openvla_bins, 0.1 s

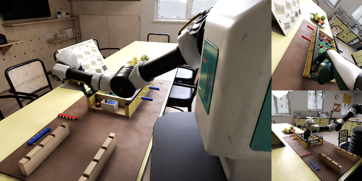R -247 1 935, 0 90 44, 60 -35 72, 31, tips 14 23 124, 24 70 125, 6 69 125, -10 40 62, -22 40 56. Base. Camera 1286, 0 -90 -45

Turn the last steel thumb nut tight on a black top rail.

128 128 128 128 102 115 82 128 128 128 128 128 128 128 128 128 128 128 129 128 128 128 128 128 128
